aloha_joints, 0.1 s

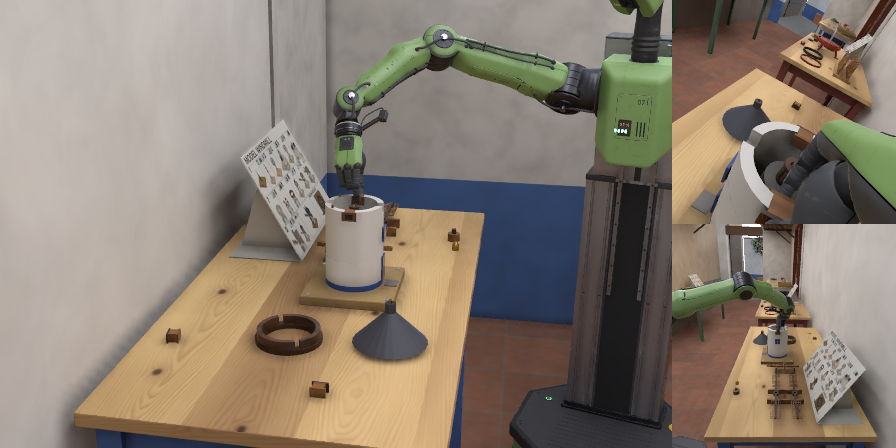R joints -44 120 62 47 113, 525 -528 1014, -2 15 -99, 96 28 2, 10, tips 16 30 124, 15 65 125, 7 45 63, -10 43 56. Torso joints 669. Base. Camera 2293 319 1643, -84 -43 -34, -45 89 0
[-0.774, 2.091, 1.089, 0.822, 1.972, 0.11, 0.016, 0.030, 0.124, 0.015, 0.065, 0.125, 0.007, 0.045, 0.063, -0.010, 0.043, 0.056, 0.669, 0.000, 0.000, 0.000]

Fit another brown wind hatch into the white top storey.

[-0.776, 2.091, 1.088, 0.823, 1.972, 0.00, 0.016, 0.038, 0.122, 0.016, 0.057, 0.123, 0.007, 0.045, 0.063, -0.010, 0.043, 0.056, 0.669, 0.000, 0.000, 0.000]
